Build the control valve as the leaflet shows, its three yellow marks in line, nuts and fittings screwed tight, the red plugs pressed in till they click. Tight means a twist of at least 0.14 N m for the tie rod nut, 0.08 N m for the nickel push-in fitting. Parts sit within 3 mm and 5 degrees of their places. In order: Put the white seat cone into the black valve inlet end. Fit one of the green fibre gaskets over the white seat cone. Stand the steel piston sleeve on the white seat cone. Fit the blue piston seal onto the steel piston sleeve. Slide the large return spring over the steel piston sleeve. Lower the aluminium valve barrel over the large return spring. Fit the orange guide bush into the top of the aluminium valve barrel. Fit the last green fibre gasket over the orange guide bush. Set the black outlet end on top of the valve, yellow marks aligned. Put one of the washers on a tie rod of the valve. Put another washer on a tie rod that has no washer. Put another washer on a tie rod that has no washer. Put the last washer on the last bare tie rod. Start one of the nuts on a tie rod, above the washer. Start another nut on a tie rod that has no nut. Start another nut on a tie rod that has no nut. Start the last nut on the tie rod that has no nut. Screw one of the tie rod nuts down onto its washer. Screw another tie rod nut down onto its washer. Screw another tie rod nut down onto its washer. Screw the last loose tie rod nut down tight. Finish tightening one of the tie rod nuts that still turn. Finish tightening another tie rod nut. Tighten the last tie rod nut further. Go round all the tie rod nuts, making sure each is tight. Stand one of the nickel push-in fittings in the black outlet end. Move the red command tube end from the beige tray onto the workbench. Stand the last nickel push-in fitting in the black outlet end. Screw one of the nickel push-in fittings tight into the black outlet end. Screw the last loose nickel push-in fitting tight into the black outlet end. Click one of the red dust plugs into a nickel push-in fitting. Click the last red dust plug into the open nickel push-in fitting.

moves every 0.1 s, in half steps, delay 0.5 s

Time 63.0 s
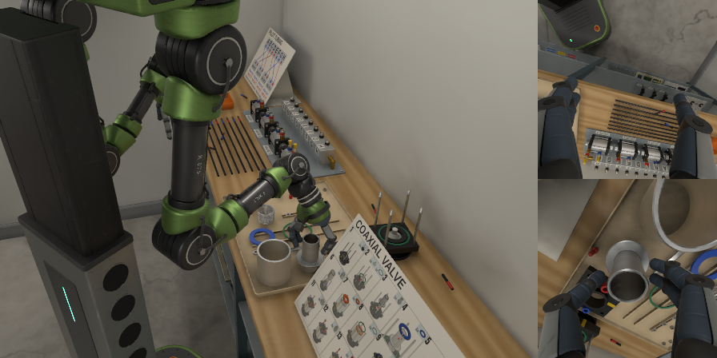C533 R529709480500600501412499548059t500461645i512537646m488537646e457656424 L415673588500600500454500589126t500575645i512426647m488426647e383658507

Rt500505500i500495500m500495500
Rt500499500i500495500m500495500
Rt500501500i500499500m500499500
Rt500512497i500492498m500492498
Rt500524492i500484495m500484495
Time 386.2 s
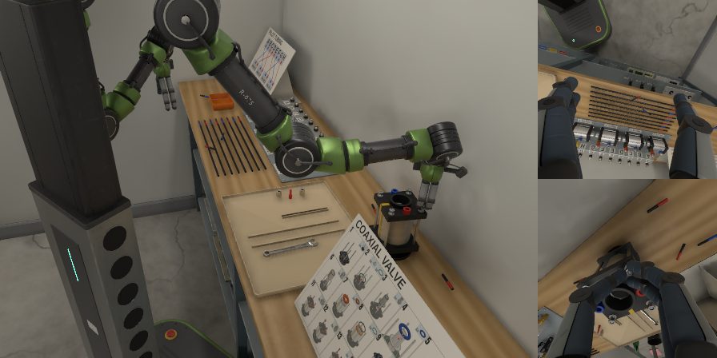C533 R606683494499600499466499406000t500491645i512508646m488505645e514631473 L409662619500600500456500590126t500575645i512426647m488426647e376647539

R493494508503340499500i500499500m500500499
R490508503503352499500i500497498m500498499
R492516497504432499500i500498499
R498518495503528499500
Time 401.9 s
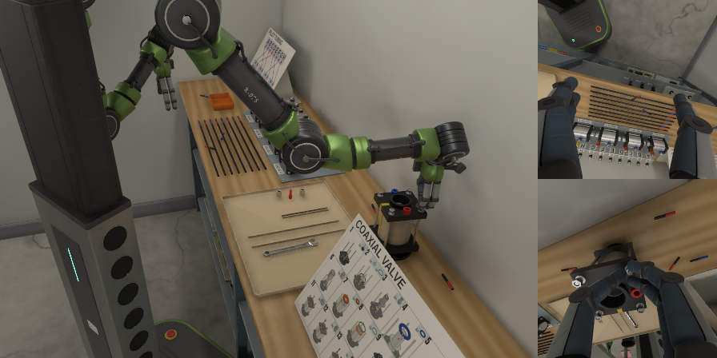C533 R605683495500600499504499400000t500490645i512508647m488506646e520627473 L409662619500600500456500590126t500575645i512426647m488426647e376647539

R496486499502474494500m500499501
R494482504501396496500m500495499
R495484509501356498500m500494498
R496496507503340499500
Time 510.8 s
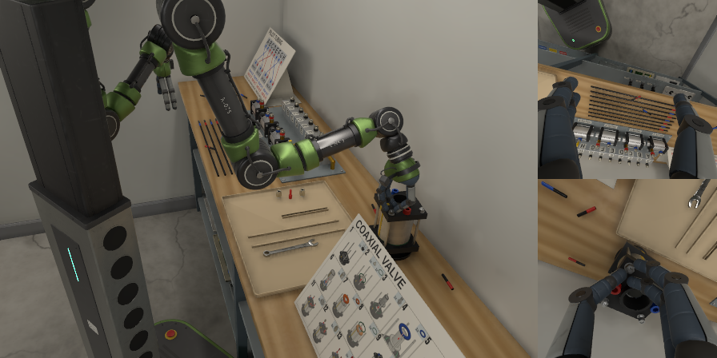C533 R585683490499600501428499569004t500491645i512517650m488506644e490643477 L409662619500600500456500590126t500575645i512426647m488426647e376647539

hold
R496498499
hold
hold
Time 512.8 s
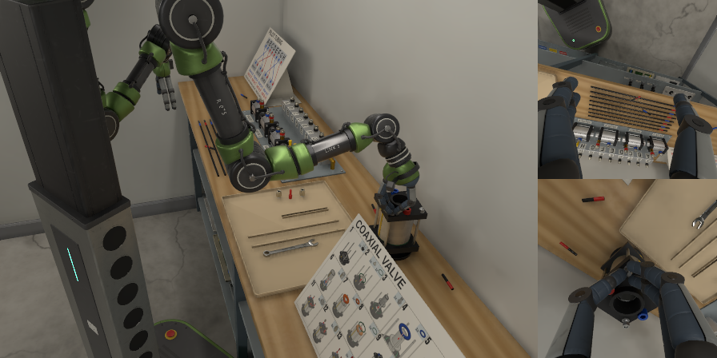C533 R584685490499600501417498556001t500490645i512508646m488508647e487643476 L409662619500600500456500590126t500575645i512426647m488426647e376647539

R507484498498356499500t500499499i500500499m500500499
R505496498499340497500t500498500m500502500
R503510503499352496500
R499518502499432496500
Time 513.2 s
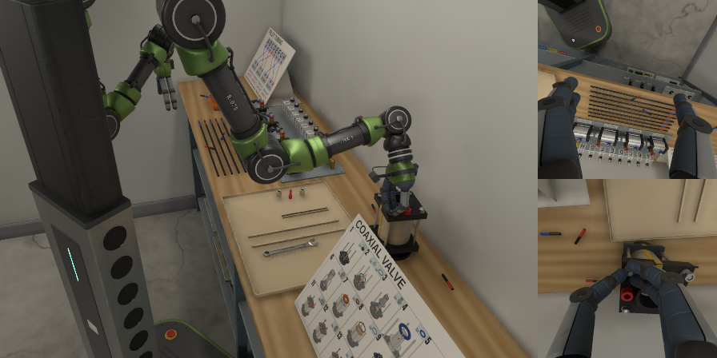C533 R584685489500600502468498595001t500491646i512508647m488510647e497640480 L409662619500600500456500590126t500575645i512426647m488426647e376647539

R496518501499528496500
R498514495501606498500m500503502
R501508492500648500500m500505504
R501506492498664499500m500508505
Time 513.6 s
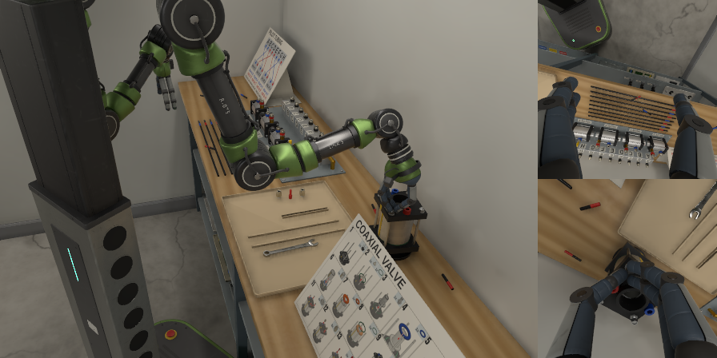C533 R585683490498600501413498550000t500491645i512508646m488507646e490643477 L409662619500600500456500590126t500575645i512426647m488426647e376647539

R496502492496654499500m500509505
R495498496496572499500m500510505
R498494499496476499500m500511505
R503484499498396499500m500504501
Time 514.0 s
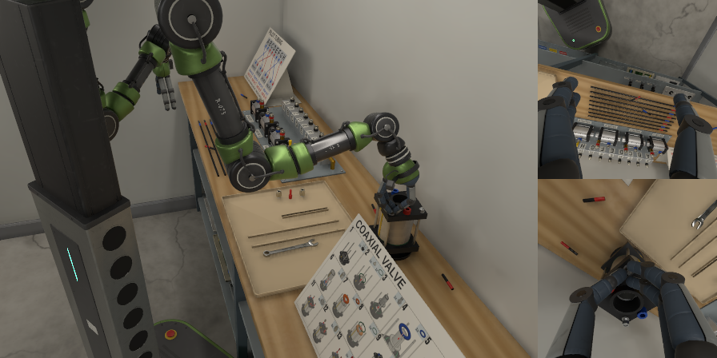C533 R584684490499600501417499556000t500491646i512508646m488505644e488643476 L409662619500600500456500590126t500575645i512426647m488426647e376647539

R507484498500356500500i500500501m500497498
R504494499501342498500m500494497
R503508503499352496500m500494498
R499516502499432496500m500496499
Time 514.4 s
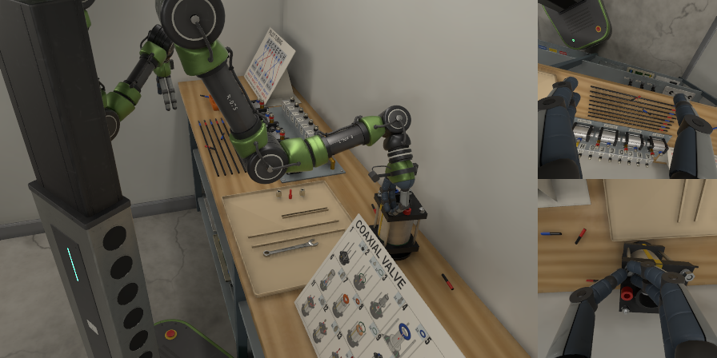C533 R584684489500600501468499595003t500491646i512508646m488513649e497640480 L410662619500600500456500590126t500575645i512426647m488426647e376647539

R496516499499528496500
R498510495501606498500m500498499
R499506491500646500500m500497499
R498502493498664499500i500503501m500497499
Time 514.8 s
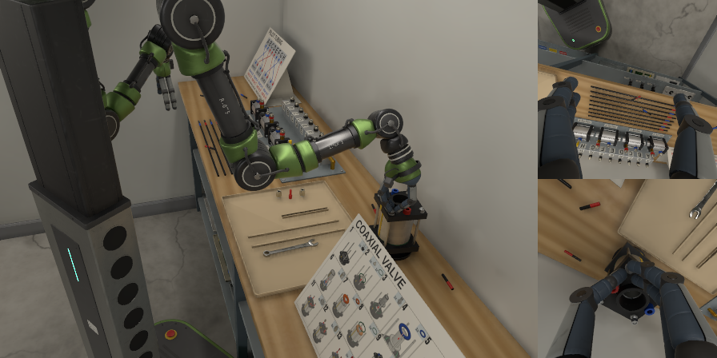C533 R585683490498600501414498550002t500491646i512508647m488511648e490643477 L409662619500600500456500590126t500575645i512426647m488426647e376647539

R496498494496654499500t500501499i500506501m500496498
R496492499496572499500i500508502
R498486499496476499500i500509503m500496498
R504484499498396499500i500509504
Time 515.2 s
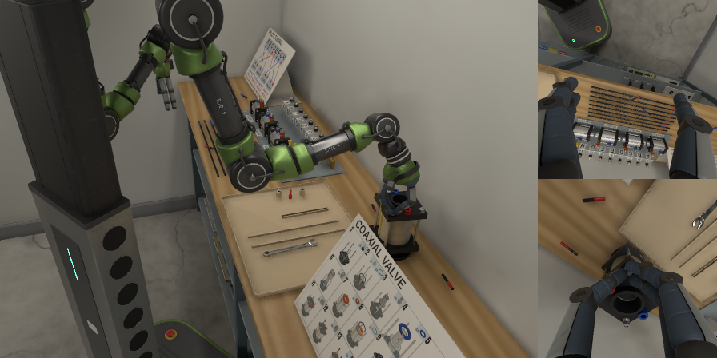C533 R584685490499600501417499556000t500491646i512506646m488509647e487643476 L409662619500600500456500590126t500575645i512426647m488426647e376647539

R507484498500356500500t500499501i500497500m500502502
R504496499501342498500m500503502
R501508503499352496500
R497516501499434496500
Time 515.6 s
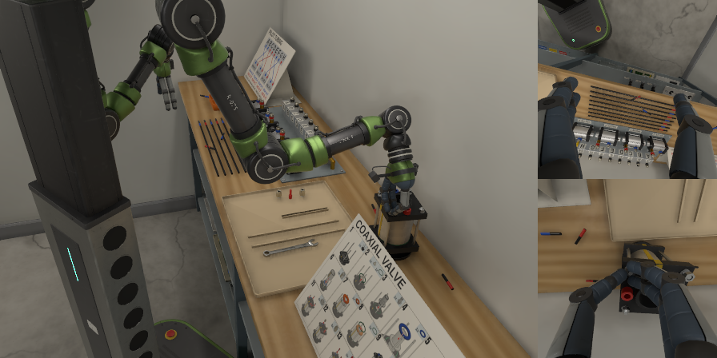C533 R584684489500600501468499595000t500491645i512509646m488506646e497640480 L409662619500600500456500590126t500575645i512426647m488426647e376647539

R496518499499528496500
R496514494501606498500m500502501
R501510492500646500500m500504502
R499506491498664499500m500508504
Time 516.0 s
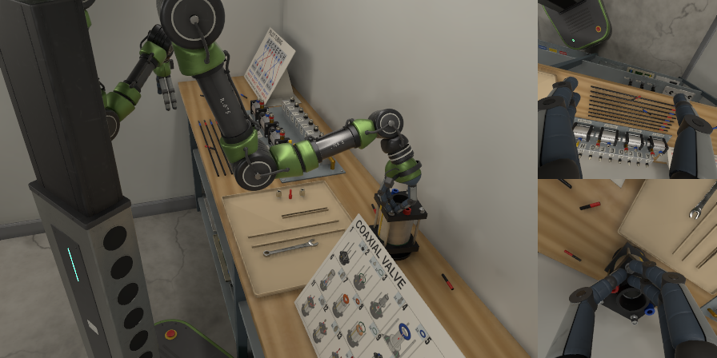C533 R585683490498600501413498550001t500491646i512510648m488507647e490642477 L409662619500600500456500590126t500575645i512426647m488426647e376647539

R496502492496654499500m500509505
R495498496496574499500
R498488499496476499500m500504502
R503482499498398499500i500499499m500498499
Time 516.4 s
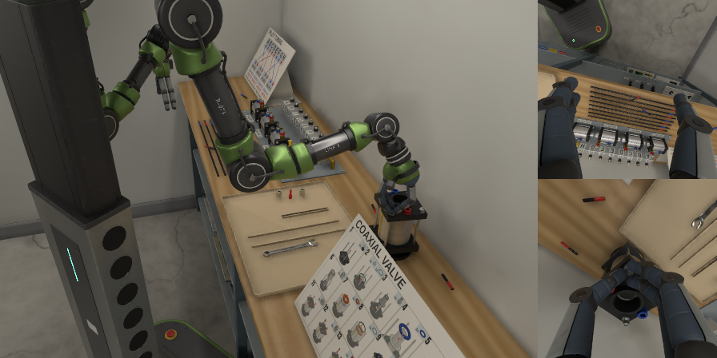C533 R584684490499600501417499556000t500490646i512508647m488505644e488643476 L409662619500600500456500590126t500575645i512426647m488426647e376647539

R505482498498356499500m500496498
R504496499498342499500i500498498m500495498
R503510503499352497500
R499518502499432496500i500500501
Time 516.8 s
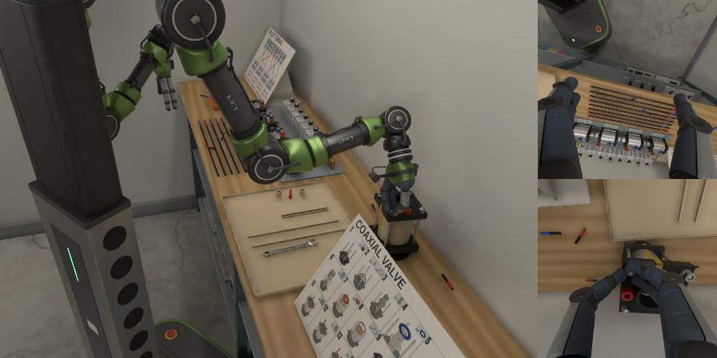C533 R584685489500600501468499595003t500490646i512508647m488513649e496640480 L410662619500600500456500590126t500575645i512426647m488426647e376647539

R496518499501528496500i500501501
R496516494501606498500
R499510489500648500500m500502502
R499506491498664499500m500505504
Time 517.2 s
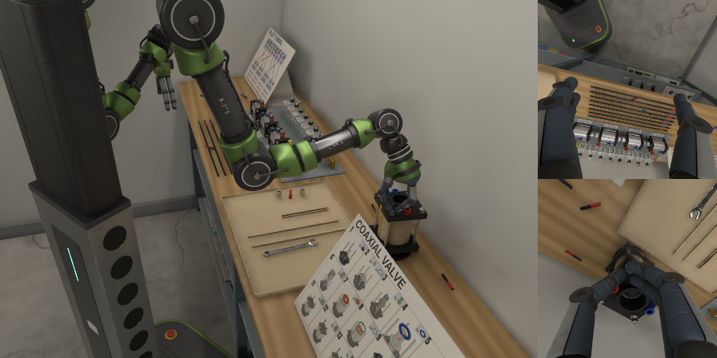C533 R585683490498600501414498550001t500490646i512507646m488509647e490643477 L409662619500600500456500590126t500575645i512426647m488426647e376647539

R494502492496654501500m500507504
R495494496496572499500m500508504
R496484499496476499500t500501499i500501501
R502482501498396499500m500501500
